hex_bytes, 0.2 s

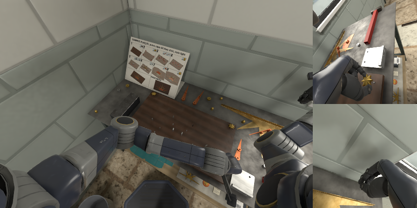R 680 468 370, 2 100 4, 65 -4 76, 0, tips 16 45 123, 24 51 125, 6 49 124, -10 43 56, -22 42 51. L 285 620 98, 1 100 0, -99 1 -14, 11, tips 15 -29 124, 15 -65 125, 6 -45 63, -10 -43 56, -22 -42 51. Base. Head 0 53. Camera 681, 0 80 60, 100 0 0

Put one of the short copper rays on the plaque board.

800800800800800800FF3800800800800800800800800800800800800800800800823805876800800800FFF800800800800800800800800800800800800800800800800800800800800
